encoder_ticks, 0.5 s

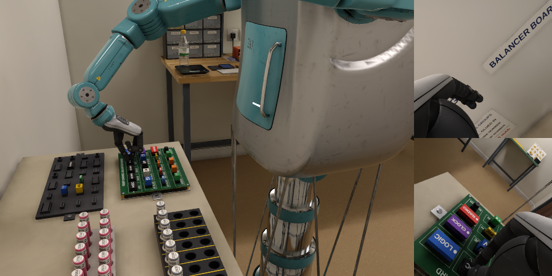R joints 78 27 -123 63 -62 80 28, 385 -266 37, 1 0 -100, -100 1 -1, 0, tips 16 39 124, 17 51 125, 6 44 71. L joints 99 -4 -56 72 48 -109 59, 514 -35 507, 1 0 -100, -100 0 -1, 96, tips 15 12 123, 21 -106 124, 4 -106 125. Torso joints 445. Base. Camera 397 654 476, -23 -89 -39, -97 25 0
2939,2356,647,2760,1348,2964,2363,0,16,39,124,17,51,125,6,44,71,3177,2008,1411,2873,2591,804,2719,96,15,12,123,21,-106,124,4,-106,125,445,0,0,2048

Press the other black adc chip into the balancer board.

2944,2357,648,2763,1350,2971,2364,0,17,56,119,19,35,119,6,44,66,3179,2007,1412,2871,2591,803,2718,96,15,12,123,21,-106,124,4,-106,125,444,0,0,2048
